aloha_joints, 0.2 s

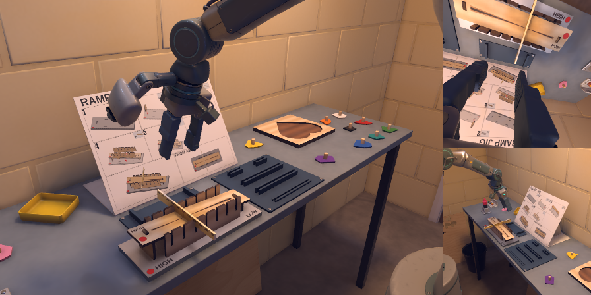R joints -13 21 99 -1 41 22, 627 130 186, 32 6 -95, 13 99 10, 54. Torso joints 153. Camera 116 582 505, 57 -71 -42, -78 -63 1
[-0.221, 0.372, 1.728, -0.022, 0.709, 0.388, 0.60, 0.153]

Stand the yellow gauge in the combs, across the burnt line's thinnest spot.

[-0.219, 0.342, 1.750, -0.013, 0.705, 0.379, 0.60, 0.153]
